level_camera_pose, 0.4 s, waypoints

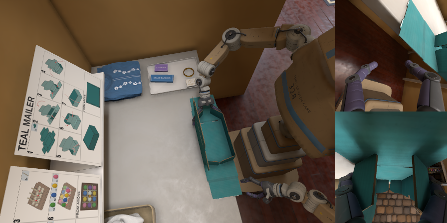R 139 1116 497, 12 64 -76, 99 0 16, 126, tips 0 -86 138, 0 86 138. L 306 1182 145, -73 66 16, -41 -62 67, 64, tips 0 40 146, 0 -40 147. Base. Camera 1942, -8 89 46, 100 9 0
R535779374512564424599500516126t500500500i500500500 L577796286427566516459438567064t500500500i500500500 B500500500

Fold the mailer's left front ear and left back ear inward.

R535780374513564424599500517126t500522509i500470510 L570801285427566516459439567064
